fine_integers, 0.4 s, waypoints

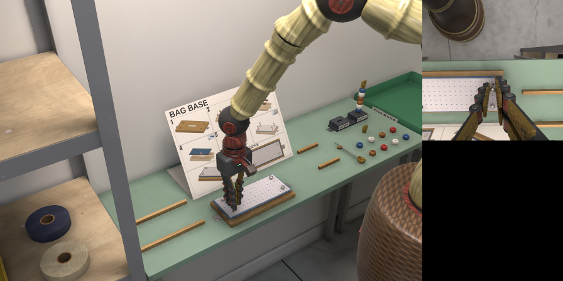R 550 120 83, 0 0 -100, 40 92 0, 11. Base. Camera 42 965 975, 47 -68 -57, -84 -54 -4
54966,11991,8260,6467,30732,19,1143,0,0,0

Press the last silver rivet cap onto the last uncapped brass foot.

55055,11890,8171,6464,30735,8,17,8,-7,0
